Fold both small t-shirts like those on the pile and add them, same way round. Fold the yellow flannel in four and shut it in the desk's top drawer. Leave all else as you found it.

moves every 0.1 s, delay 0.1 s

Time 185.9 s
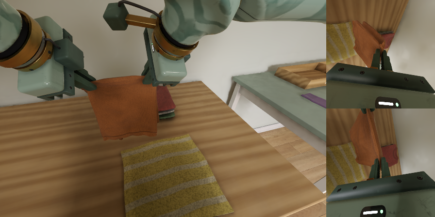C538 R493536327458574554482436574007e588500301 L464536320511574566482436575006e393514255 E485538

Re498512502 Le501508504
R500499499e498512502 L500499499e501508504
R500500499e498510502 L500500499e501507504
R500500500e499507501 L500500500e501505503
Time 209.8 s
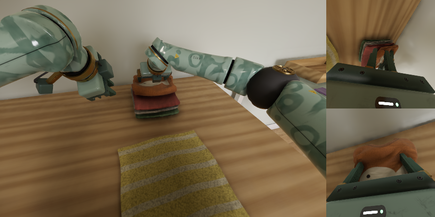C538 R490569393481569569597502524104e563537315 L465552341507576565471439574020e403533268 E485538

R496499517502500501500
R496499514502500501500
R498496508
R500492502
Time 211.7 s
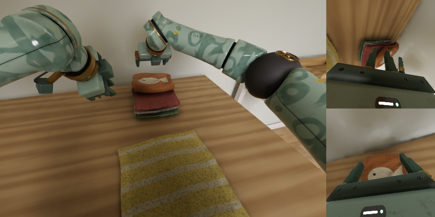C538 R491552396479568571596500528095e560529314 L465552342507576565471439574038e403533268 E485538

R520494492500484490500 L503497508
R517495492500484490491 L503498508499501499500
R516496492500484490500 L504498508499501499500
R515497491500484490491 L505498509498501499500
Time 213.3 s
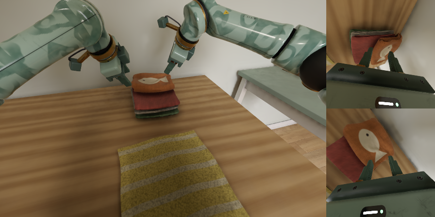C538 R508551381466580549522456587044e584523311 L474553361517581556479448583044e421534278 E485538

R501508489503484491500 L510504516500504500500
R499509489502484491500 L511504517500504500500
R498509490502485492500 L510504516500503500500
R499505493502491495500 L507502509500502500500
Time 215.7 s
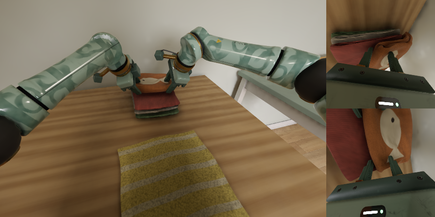C538 R507570378465583543486450586044e586531312 L479570373522582552486450585044e434541282 E485538

hold
hold
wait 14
R500499500500500500491 L500499499500500500491
hold
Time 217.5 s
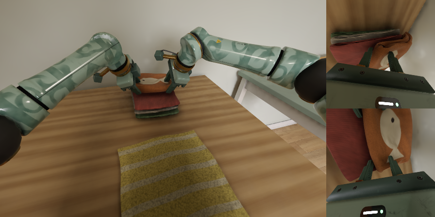C538 R507570378465583543486450585044e586531312 L479570373522582552486450585044e434541282 E485538

R500499500500500500491 L500499499500500500491
R500499499
R500499499500500500491 L500499500500500500491
hold
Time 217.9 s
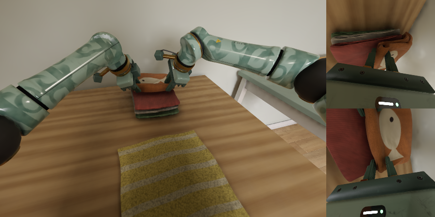C538 R507570378465584543486450586027e585531312 L479570373522583552486450585026e434541282 E485538

R500499499500500500492 L500499499500500500492
hold
R500499499500500500495 L500500499500500500496
hold
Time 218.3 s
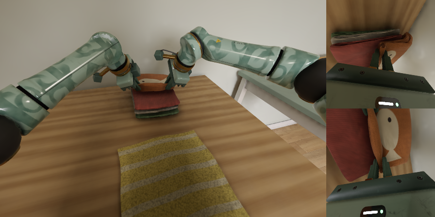C538 R507570378465584543486450586012e585531312 L479570373522583552486450586010e434541282 E485538

R500500500500500500497
hold
R500500499500500500497 L500499500500500500497
hold
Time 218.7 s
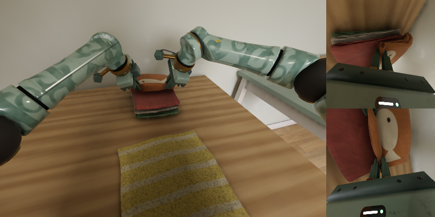C538 R507570378465583543486450586007e585531312 L479570373522583552486450586008e434541282 E485538

L501499499500500500497
hold
L500500499501500500497
hold
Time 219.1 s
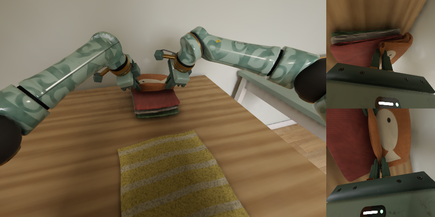C538 R507570378465583543486450586007e585531312 L479570373523583552486450586008e434541282 E485538

L500500500500500500500
L500499500
hold
hold
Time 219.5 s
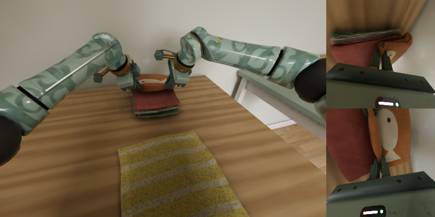C538 R507570378465583543486450586007e585531312 L479570373522582552486450585008e434541282 E485538

hold
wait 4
R502495495503500501500 L502494494503500501500
R503489490507499501500 L503490489506499501500
R503487487508499501500 L503489486508499501500e477500495
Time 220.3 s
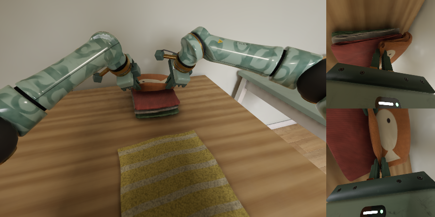C538 R508569376464582545486448584007e587531311 L479568372522581554486447584008e433541281 E485538

R503490487508499501500 L504491485508499501500
R504495487508499502500 L504495485507500501500
R504497487508499502500 L504498485507500501500
R503499486508499502500 L504500484508499502500
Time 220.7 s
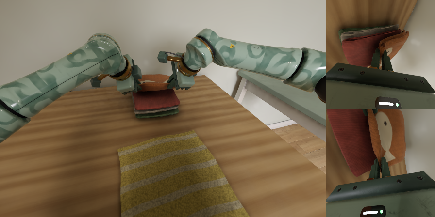C538 R509565372462576553486439578007e594530309 L481565367520575563485439578008e423542279 E485538

R503500485508499501500 L504500484508499502500
R504500485508499501500 L504501484508499502500
R504501485508499502500 L503502484508500502497
R503503486508499502500e514503493 L503503485508500501500
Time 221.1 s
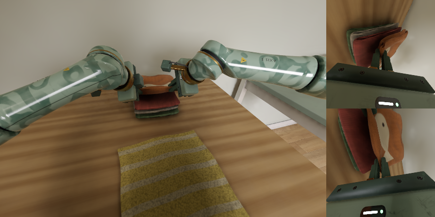C538 R511565365459567562486429569007e600532306 L483565359517566573486428568008e418545276 E485538

R503504487508500501500 L503504487508500501500
R503507487508500501500 L503507487507500502500
R502509488507500501500 L502509488507500502500
R501506493504500501500 L502506492
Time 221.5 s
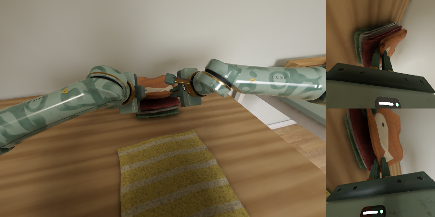C538 R512568360458559569487421560007e605534304 L484567354515558580488421560008e414549274 E485538

hold
hold
hold
R500499499501500500500
R500499499501500500515 L500499500501500500515
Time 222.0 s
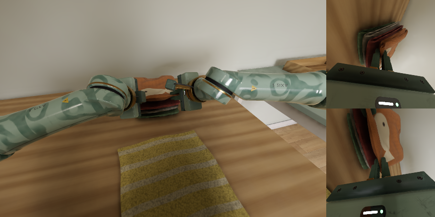C538 R512569359457557570488419558007e606535303 L484569353515556581488419558008e413551274 E485538

hold
R501499499 L500499499
hold
hold
R500499499 L500499499
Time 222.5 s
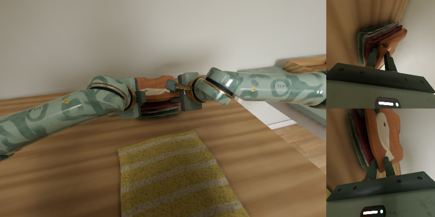C538 R512569358457557571488419557022e607536303 L484569353515556582488419557023e413551273 E485538

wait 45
R500499499 L500499499
hold
L500498499
R500498498 L500498498
hold
hold
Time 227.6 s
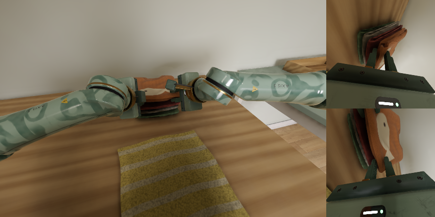C538 R512568358457557571488419557022e607535303 L484568352515556582488419557023e412551273 E485538

hold
R503499493 L502499493
R506498486 L503498486
R507497483 L503497482
R506496483 L502497482499500500500
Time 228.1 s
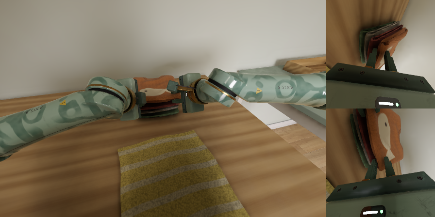C538 R513568356457557571488419558022e608535302 L484568350515556582488419557023e412551273 E485538

R506496485498501499500 L501497483497499500500
R507495486495501498500 L500495484495498500500
R508493487491501495500 L497492483490496500500
R509489487488502493500 L493489481486495500500
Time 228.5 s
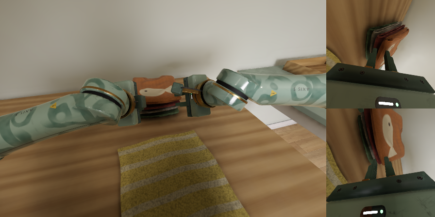C538 R516567349459559569487421560022e611534300 L485567342514558580487421560023e411549273 E485538

R509486488486502492500 L487485480484494499500
R509484489485502492500 L482483479484494499500
R509480490485502492500 L478480479483494499500
R510477490486502492500 L475477478483494499500
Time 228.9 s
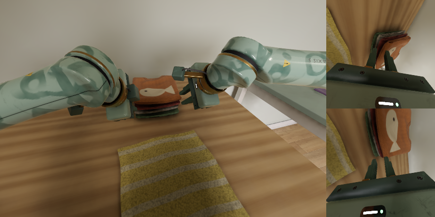C538 R520561344468576557481436575022e609526300 L480561334509574567481436574023e409539272 E485538

R511475490486502492500 L472474477484494499500
R510475492487502492500 L472474478485494499500
R506484495492502495500 L482483486490496500500
R502495498497501498500 L493494495
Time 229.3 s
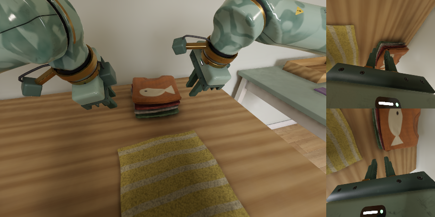C538 R525551340479589541477455586022e605517300 L469551325506587549473455585023e404525267 E485538

R501500500
hold
L500498499
R500495499e501495498 L500495498e500492497
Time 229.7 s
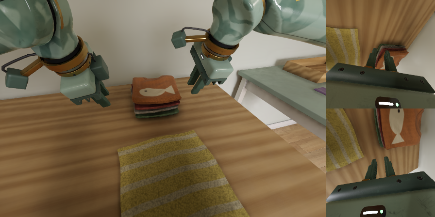C538 R525550340481590538477458588022e604515300 L467550324505589545472458586023e403523266 E485538

R501490498e501491496 L501490498e501485494
R501484498e500487495 L500484498e502480492
R500479498e499483494 L501480498e503476491
R500476498501500500500e498481494 L500476499e503474490
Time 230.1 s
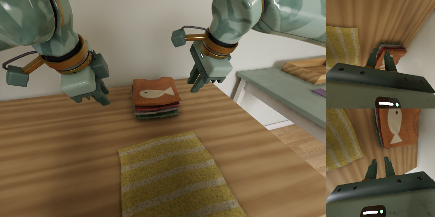C538 R525549341481590539477458588022e604515300 L467549325505589545472457586023e403521266 E485538

R500473499e498479493 L500473499e504473490
R500477499e498481494 L500476498501500500500e503478491
R500481499e499481494 L500480499e504480492
R500479499e499479493 L500479500e504478492
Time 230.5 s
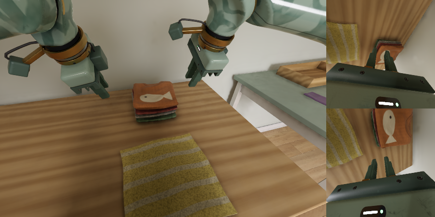C538 R523547346481590539478457587022e602515302 L465547329505589546472457586023e404518267 E485538

R500480499e499481494 L501481499e504480493
R500479499e498480494 L500479499e505479493
R500477500e498477493 L500477500e504478492
R500478499e499478494 L500478499e505479493
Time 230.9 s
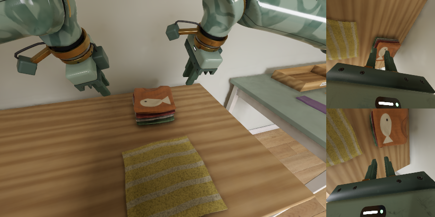C538 R522548350481590539477457587022e600516305 L464548334505589546473457586023e404519268 E485538

R500479499e499479494 L500479499e504479494
R500482500e499481495 L500482500e504481494
R500480500e498481495 L500480500e504481494
R500478500e498479495 L500478500e505480495
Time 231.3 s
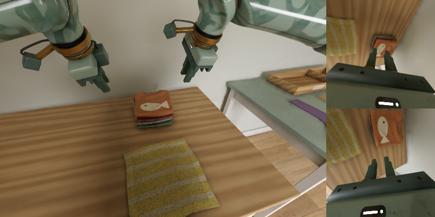C538 R521549355481590539477457587022e597516307 L463548339504589546472457586023e405519270 E485538

R500478499e498478494 L500478499e505479494
R500479500e498479495 L500479500e504480495
R500480500e498480495 L500480500e504481495
R500482500e498482496 L500482500e504483496
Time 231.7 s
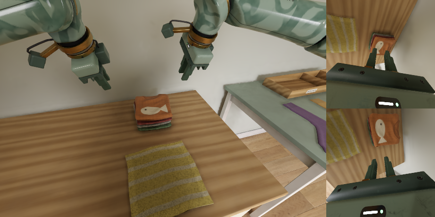C538 R520549359481590539477457587022e595516309 L462549343505589546472457586023e406519272 E485538

R500482500e498481496 L500481500e504482496
R500481500499500500500e498479495 L500480500e505480496
R500484500e498482496 L500485500e504484497
R500490501e499486497 L500490501499500499500e503489498
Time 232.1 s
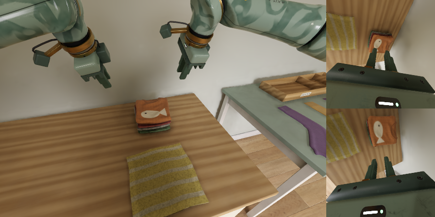C538 R519550363481590539477458588022e593516310 L461549347504589546472457586023e407520274 E485538

hold
hold
hold
hold
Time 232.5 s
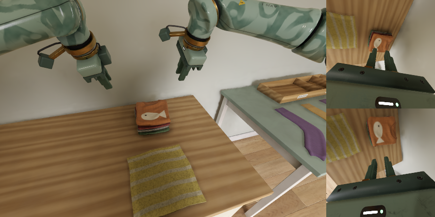C538 R518552365481590538477458588022e592517312 L460552349505589545472458587023e407522275 E485538

hold
hold
B500501500
B500505500
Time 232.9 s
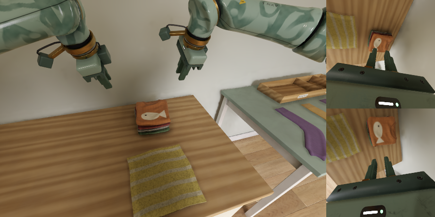C538 R518552365481590538477458588022e592517311 L460551349505589545472458586023e407522275 E485538

B500509500
B500514500
B499518500
B499522500
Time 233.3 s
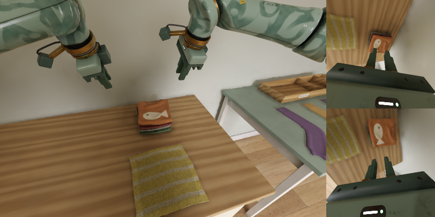C538 R518552365481590538477458588022e592517311 L460551349505589545472458586023e407522275 E485538

B500526500
B500531500
B499535500
B499538500
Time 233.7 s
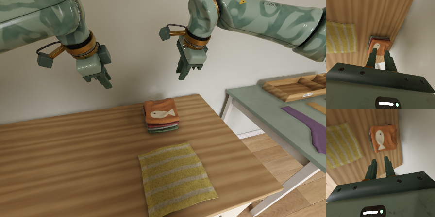C538 R518552365481590538477458588022e592517311 L460551349505589545472458586023e407521275 E485538

B499542500
B499545499
B499548499
B499551500
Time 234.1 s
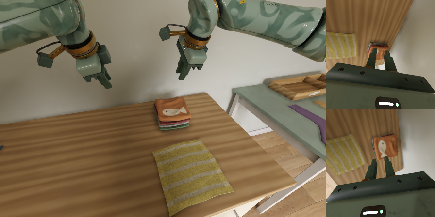C538 R518552365481590538477458588022e592517311 L460551349505589545472458586023e407521275 E485538

B499554500
B499557500
B499559500
B499561500
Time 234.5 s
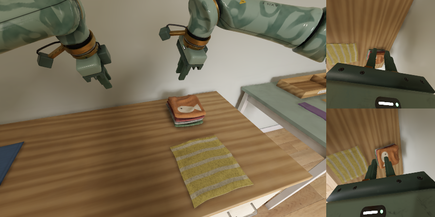C538 R518552365481590538477458588022e592517311 L460551349505589545472458586023e407521275 E485538

B499563500
B499565500
B498567500
B498568499
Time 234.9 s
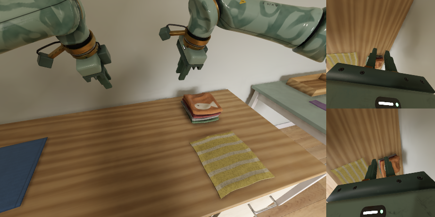C538 R518552365481590538477458588022e592517311 L460551349505589545472458586023e407521275 E485538

B499568499
B499568500
B499568500
B499569500
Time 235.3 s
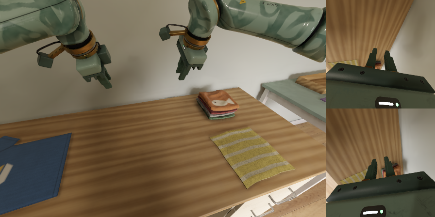C538 R518552365481590538477458588022e589517310 L460551349505589545472458586023e404522274 E485538

B499568500
B498567500
B498566500
B499564499
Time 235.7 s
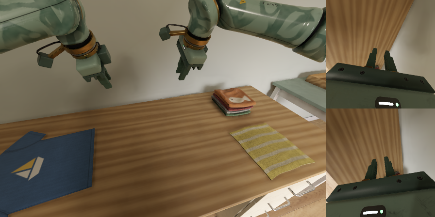C538 R518552365481590538477458588022e592517311 L460551349505589545472458586023e407521275 E485538

B499564499
B499562500
B499559500
B499557500
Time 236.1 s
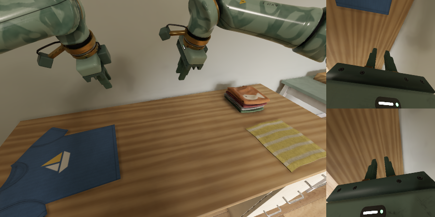C538 R518552365481590538477458588022e592517311 L460551349505589545472458586023e407521275 E485538

B499555500
B499552500
B499549500
B499546500
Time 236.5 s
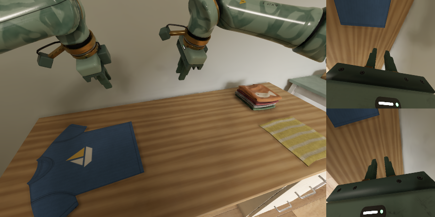C538 R518552365481590538477458588022e590517311 L460551349505589545472458586023e405521274 E485538

B499542500
B499538500
B499535500
B499531500
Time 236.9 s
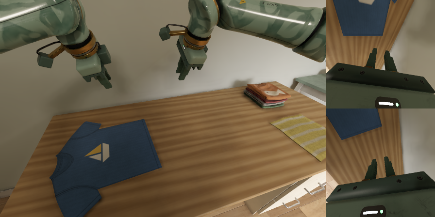C538 R518552365481590538477458588022e593517311 L460551349505589545472458586023e407522275 E485538

B499527499
B500522500
B500519500
B500514500
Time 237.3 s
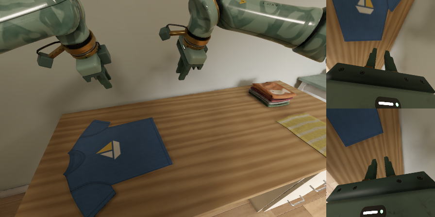C538 R518552365481590538477458588022e592517311 L460551349505589545472458586023e406522275 E485538

B500510500
B500506500
hold
hold
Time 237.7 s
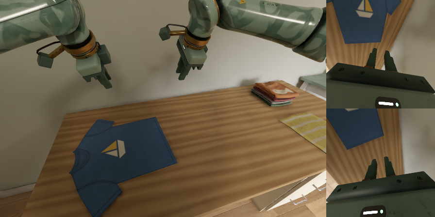C538 R518552365481590538477458588022e592517311 L460551349505589545472458586023e407521275 E485538

hold
hold
hold
E507504
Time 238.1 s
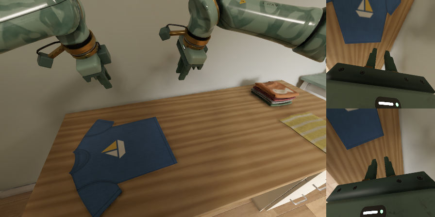C538 R518552365481590538477458588022e592517311 L460551349505589545472458586023e407521275 E485538

E528518
E553535
E569546
E563542
